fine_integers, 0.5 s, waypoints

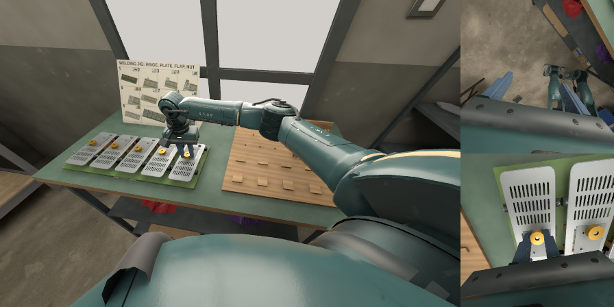R 549 -59 50, 0 0 -100, 47 88 0, 25. L 310 331 209, 0 0 -100, -5 -100 0, 94. Base. Head -25 46. Camera 103 -34 481, 63 -30 -72, -43 -90 0
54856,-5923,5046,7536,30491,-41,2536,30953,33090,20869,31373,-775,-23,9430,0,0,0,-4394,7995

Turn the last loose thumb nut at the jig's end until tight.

54821,-6006,5142,23135,21266,-37,1335,30935,33084,20875,31374,-776,-18,9430,6,8,0,-4392,7995
